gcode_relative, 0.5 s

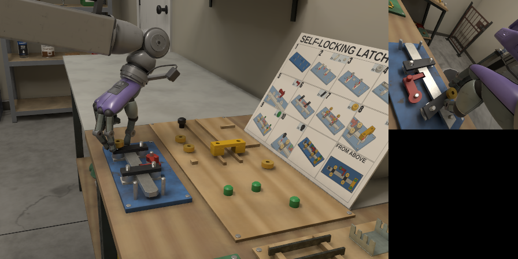R 260 550 45, 0 0 -100, 2 -100 0, 30, tips 15 25 122, 24 70 123, 6 70 123, -8 31 77, -18 32 68. Base. Camera 920 86 376, -64 68 -35, 72 69 3

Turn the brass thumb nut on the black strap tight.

G91 G1 X-0.2 Y-0.2 Z0.3 A-0.1 B0.1 C22.9 S29.8
M100 (little) -0.3 -0.1 2.5
